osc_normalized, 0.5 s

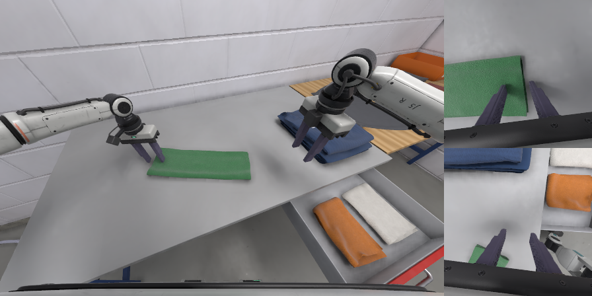R 473 -268 952, 0 0 -100, -97 -26 0, 54. L 536 285 827, -1 -10 -99, 3 99 -10, 52. Base. Head 0 48. Camera 149 0 1327, 67 0 -74, 0 -100 0

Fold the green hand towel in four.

[0.000, 0.000, 0.000, 0.000, 0.000, 0.000, 0.16, 0.006, -0.008, -0.039, 0.000, 0.000, 0.000, 0.19, 0.000, 0.000, 0.000, 0.000, 0.000]
